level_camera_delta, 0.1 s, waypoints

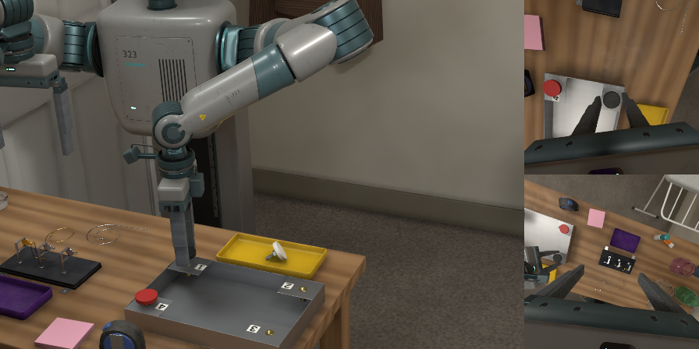R -448 612 1445, 0 100 0, -97 0 26, 128. L -190 835 1423, 0 100 0, 12 0 99, 49. Camera 904, -2 43 90, 100 5 0

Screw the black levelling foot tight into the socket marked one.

R500500500500500500500 L499500500500506500500
